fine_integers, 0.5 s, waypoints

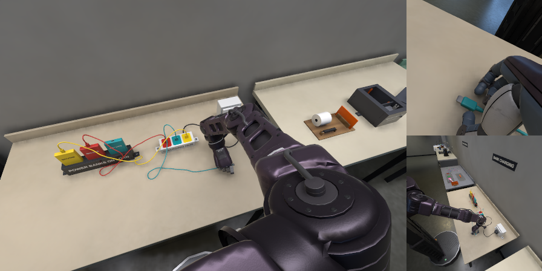R 344 -373 -1, -13 -28 -95, -90 44 0, 14, tips 14 20 91, 14 59 92, 6 36 62, -8 34 55, -18 33 50. Base. Head -38 53. Camera 110 -49 718, 48 -37 -80, -62 -79 0
34406,-37315,-82,15187,-24282,2492,1445,1394,2034,9056,1403,5864,9151,566,3614,6195,-811,3389,5532,-1826,3318,4956,0,0,0,-6647,9206

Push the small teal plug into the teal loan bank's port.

34433,-37174,-487,15293,-24221,2494,1288,1388,2244,9081,1404,5640,9168,567,3615,6205,-816,3423,5528,-1823,3340,4930,2,-12,-4,-6658,9206
